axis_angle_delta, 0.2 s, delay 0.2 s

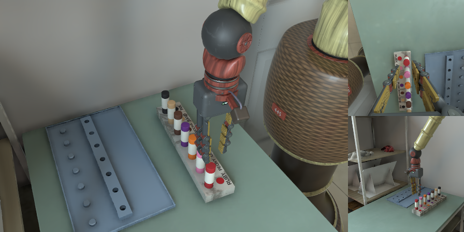R 516 137 945, 0 -1 -100, 100 -5 0, 35. Base. Camera 799 549 1480, -31 -68 -67, -91 42 0

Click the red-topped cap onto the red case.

done
